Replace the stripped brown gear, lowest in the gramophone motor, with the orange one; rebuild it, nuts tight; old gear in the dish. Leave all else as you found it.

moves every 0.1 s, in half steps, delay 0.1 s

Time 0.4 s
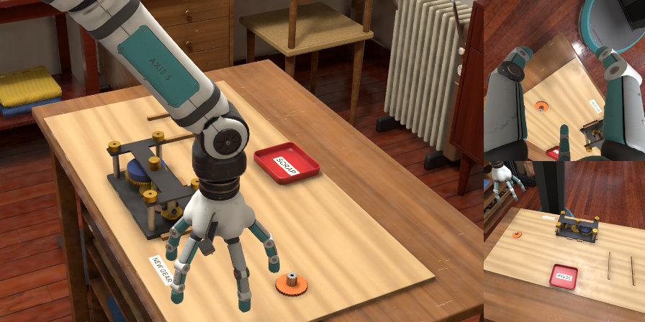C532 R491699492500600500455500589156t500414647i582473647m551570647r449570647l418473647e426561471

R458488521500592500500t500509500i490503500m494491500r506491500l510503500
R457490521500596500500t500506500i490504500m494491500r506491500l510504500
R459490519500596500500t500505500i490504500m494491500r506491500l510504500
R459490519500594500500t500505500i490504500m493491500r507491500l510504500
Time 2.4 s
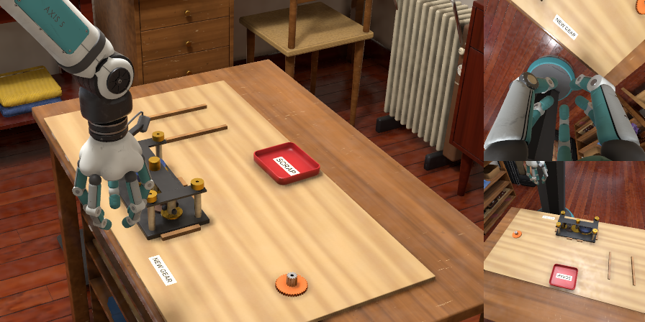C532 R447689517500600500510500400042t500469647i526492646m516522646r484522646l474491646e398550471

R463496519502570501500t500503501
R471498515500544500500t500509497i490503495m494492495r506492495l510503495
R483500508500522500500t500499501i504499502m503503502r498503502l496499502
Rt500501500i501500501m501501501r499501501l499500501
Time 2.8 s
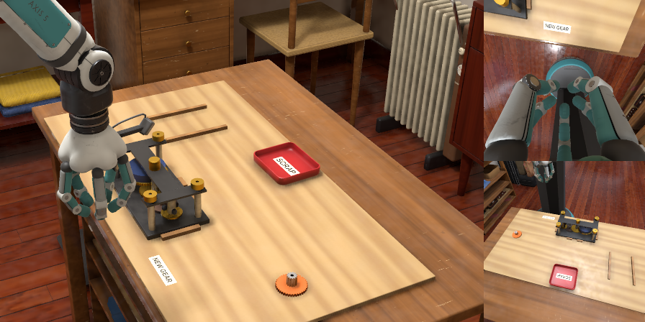C532 R440689521500600500467500405032t500474646i522493645m513519645r487519645l478493645e395550470

Rt500496503i509497504m505507504r494507504l491497504
Rt500499501
hold
Rm501501500
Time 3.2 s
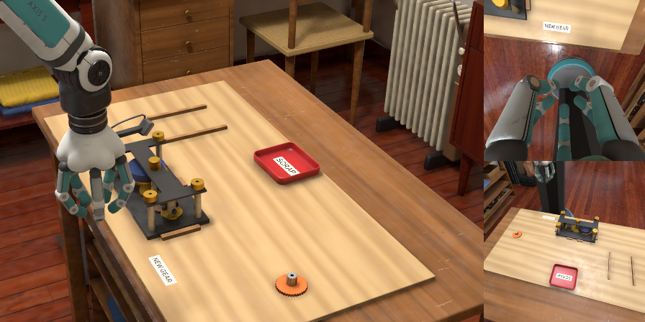C532 R440689521500600500464500407037t500473647i525492646m515521647r484521647l475492646e395550470

R499498496r500501500
R499496496
hold
hold
hold
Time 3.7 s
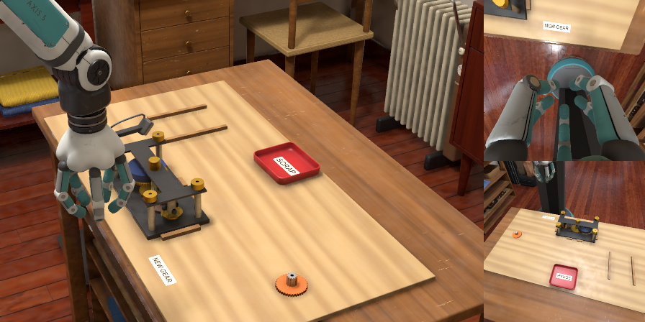C532 R439689521500600500464500407038t500473647i526492647m516522646r484522647l474492647e395550470

B501502500
B504508498
B510517496
B516527495
B521536494
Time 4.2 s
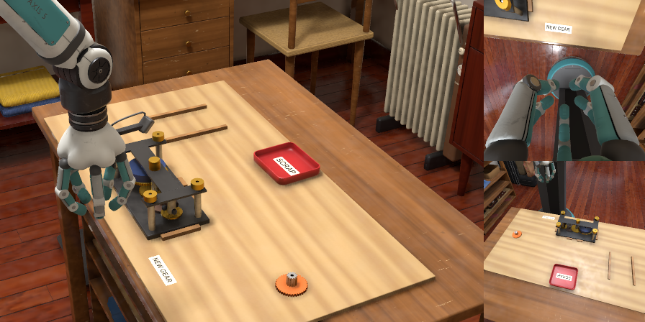C532 R439688523500600500464500407038t500473647i526492647m516522646r484522647l474492647e394550474

B525543492
B529549490
B531554489
B533557489
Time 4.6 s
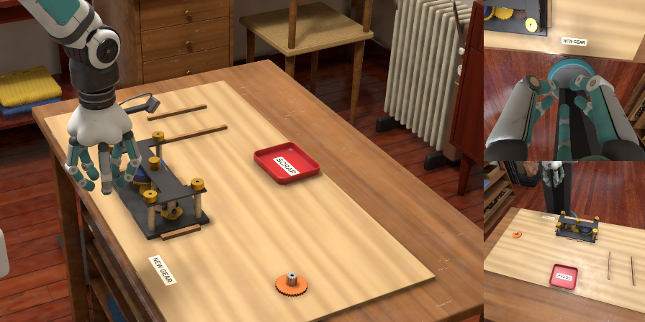C532 R440688540500600500462500407038t500473647i526492647m516522646r484522647l474492647e394550494

B534558489
B534558489
B532556489
B530552490
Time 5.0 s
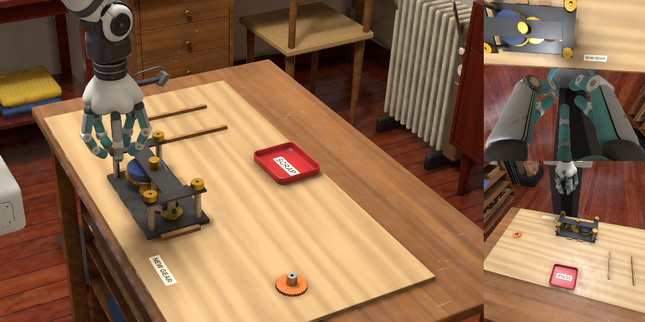C532 R442689570500600500459500409038t500473647i526492647m516522646r484522647l474492647e395550522

B527547491
B524540492
B519533493
B514524495
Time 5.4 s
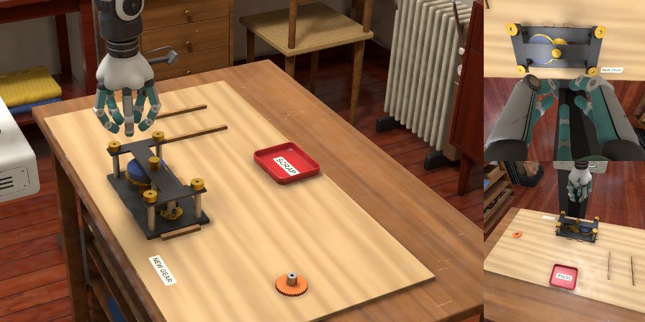C532 R444689590500600500456500410038t500473647i526492647m516522646r484522647l474492647e395550545

B508515497
hold
hold
hold
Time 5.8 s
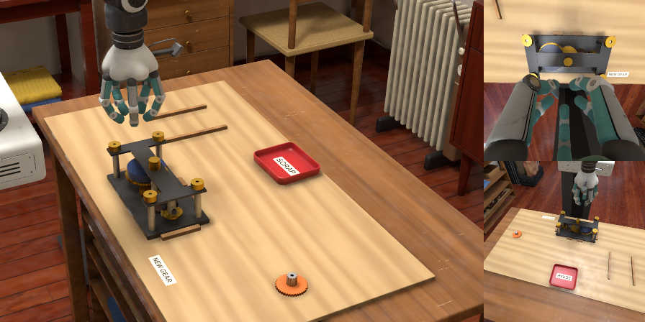C532 R446689599500600500455500411038t500473647i526492647m516522646r484522647l474492647e396550553

hold
hold
hold
hold
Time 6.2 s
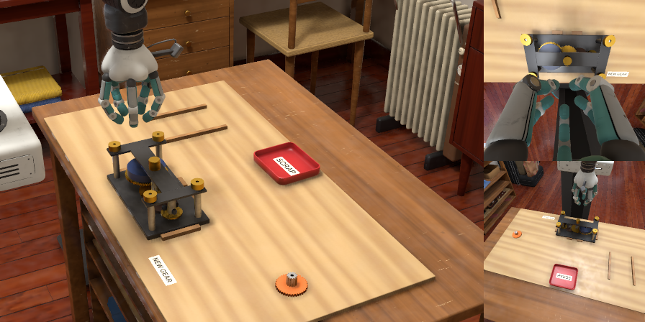C532 R446689599500600500455500411038t500473647i526492647m516522646r484522647l474492647e396550553

hold
R491510508500498500500
R481524524502496501500
R469544543502494501500
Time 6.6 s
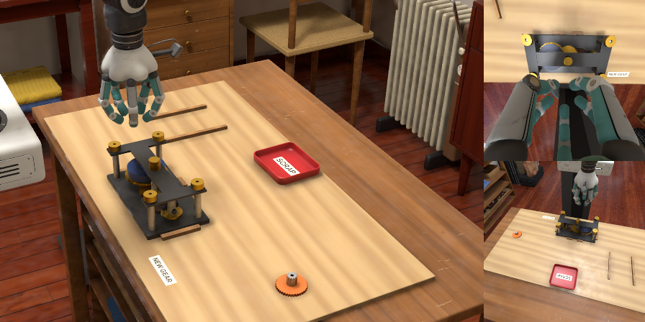C532 R445689600500600500456500410038t500473647i526492647m516522646r484522647l474492647e396550553

R461558557500492500500
R457568565500492500500
R457566563502492501500
R466554544502494501500
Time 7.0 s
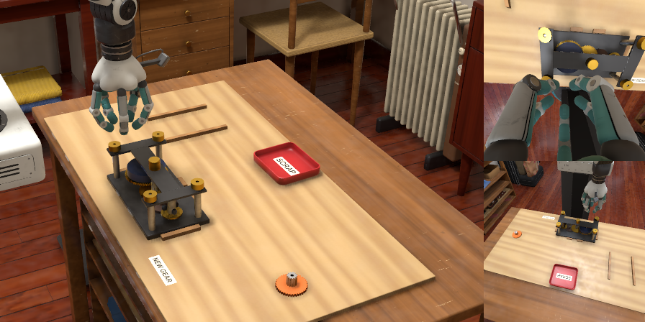C532 R438699610500600499460500408038t500473647i526492647m516522646r484522647l474492647e403554566

R480536526502496501500
R491518510
hold
R499498498
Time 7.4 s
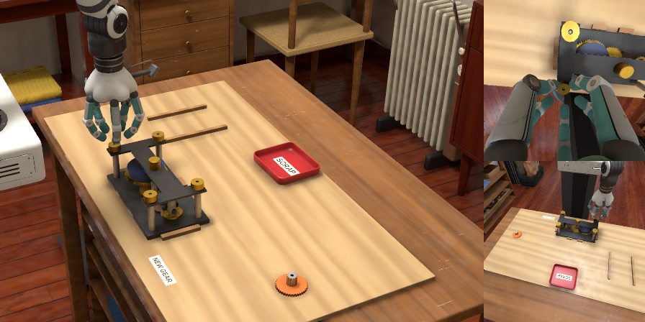C532 R432710619500600500464500407038t500473647i526492647m516522646r484522647l474492647e406559576

hold
R501500498
R499508498
R499518498
R499524498
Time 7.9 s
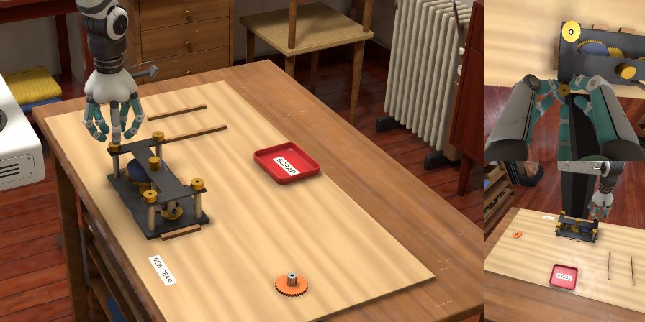C532 R432711619500600500464500407038t500473647i526492647m516522646r484522647l474492647e406559577

R501526498
R499522496
R499512496
R499504498
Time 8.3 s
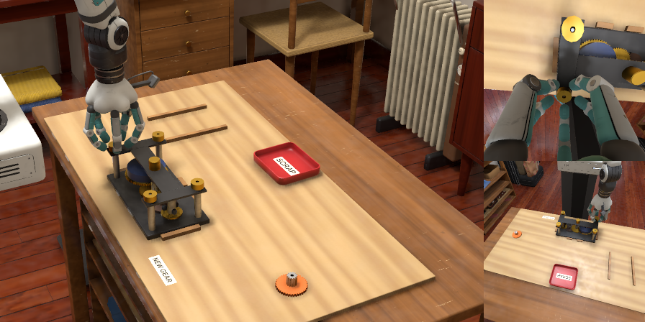C532 R432717619500600500464500407038t500473647i526492647m516522646r484522647l474492647e409562581

hold
hold
Rt500502500i498501500m499499500r501498500l502501500
Rt500505500i495502500m497496500r503496500l505502500
R499500498t500505500r503496500
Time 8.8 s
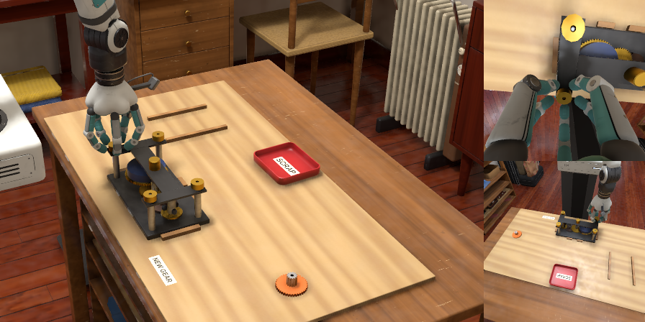C532 R432717619500600500464500407037t500474647i525492647m515521646r485521647l475492647e409563582

Rt500505500i495502500m497496500r503496500l505502500
Rt500505500i495502500m497496500r503496500l505502500
Rt500505500i495502500m497496500r503496500l505502500
Rt500505500i494502500m497496500r502497500l506502500
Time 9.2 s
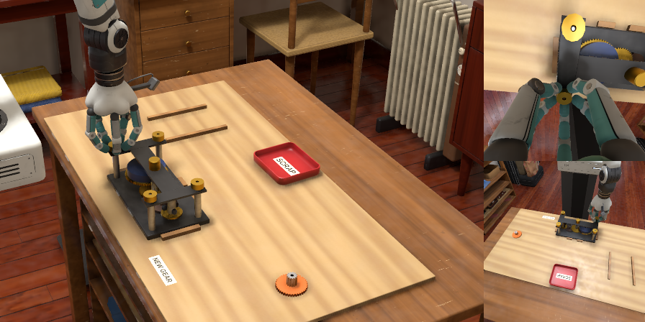C532 R432718619500600500464500407025t500480647i519494647m512517647r488517647l481494647e409563582

Rt500500499i494502499m500500499r500500499l501500499
Rt500505497i494502496m496495496r504494496l507502496
Rt500511494i487504491m492488492r509487491l514504491
Rt500515492i482506488m489484489r512483488l520506488
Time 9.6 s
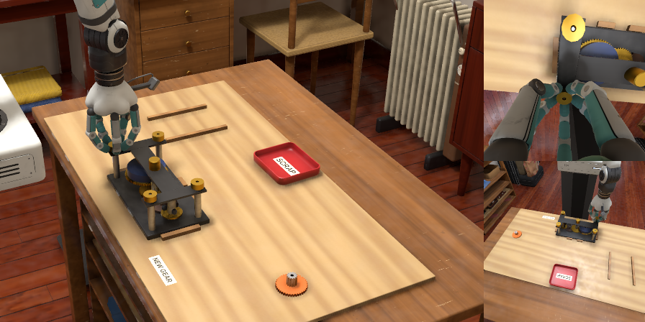C532 R432718619500600500464500407023t500481647i517495647m511516646r488517647l482494647e409563582

Rm489485490r511483489
Rt500513493r511484490
hold
Rr511483490l519506489
hold
Rt500514492i482506489m490484490r511482489l520507488
Rm489484489r511482488
Rt500515492i481507488
Rm489483489r511481487l521507487
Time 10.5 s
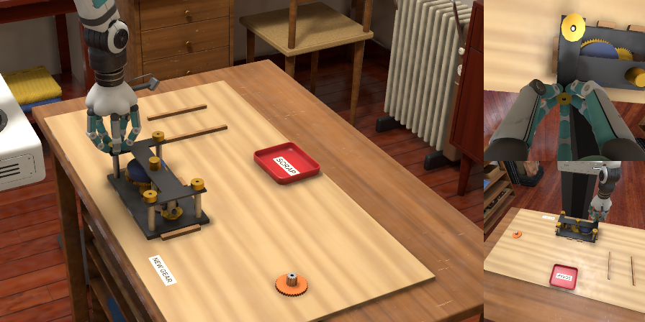C532 R432718619500600500463500407021t500482646i516495646m510515646r489516647l482495646e409563582

R499496498
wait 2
R499494498500472500500
R499494498500442500500
R499496498500418500500
R499496496500402500500
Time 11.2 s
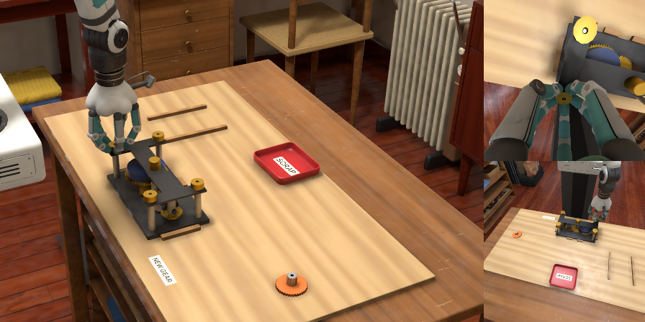C532 R432718619500600500483500401021t500482647i516495646m510514646r489515646l483494646e409563582

R499494496500394500500
R499496496502394501500
R499496496502394501500
R499494496500392500500
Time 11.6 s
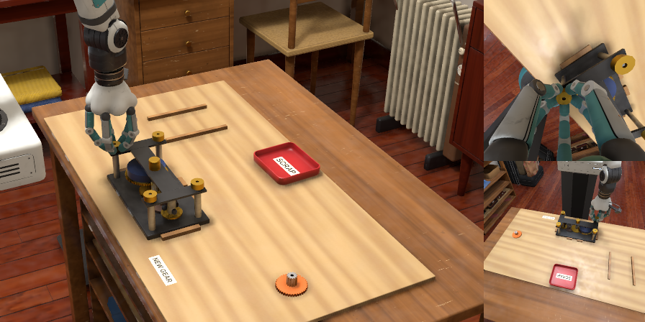C532 R432718619500600500547500412021t500482647i516494646m510514646r489515646l483494646e409563582

R499496496500392500500
R501496496500394500500
R501494496500394500500
R501496496500392500500
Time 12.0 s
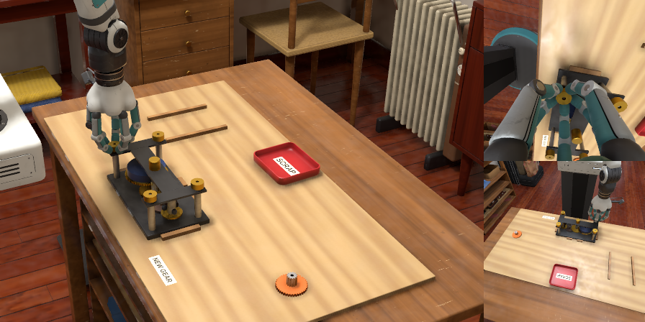C532 R432718619500600500598500481020t500482647i516494646m510514646r489515646l483494646e409563582

R501496496500394500500
R501496496500394500500t500516491i481509488m489484489r510481488
R501496496500394500500
R501496496500392500500
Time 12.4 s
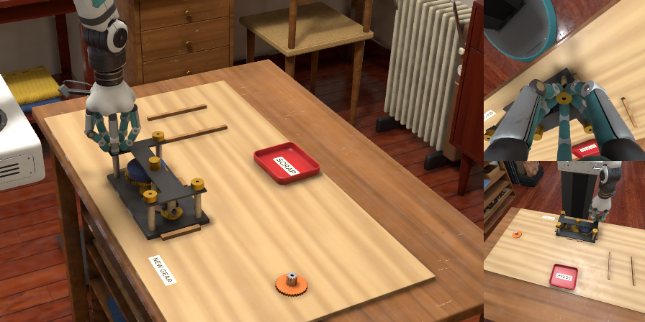C532 R432718619500600500582500557020t500482647i516494646m511514646r489515646l483494646e409563582

R501496496500392500500
R503496497500394500500
R503496497500394500500
R503496497500394500500
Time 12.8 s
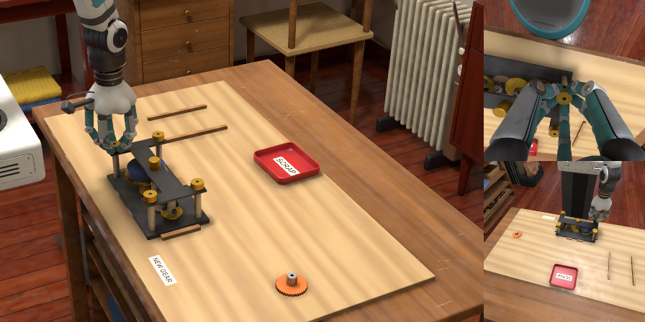C532 R432718619500600499517501599021t500482647i517495646m510515646r489515646l483494646e409563582

R502496499500394500500
R502496499502394501500
R502496499502392501500
R502496499501392498500
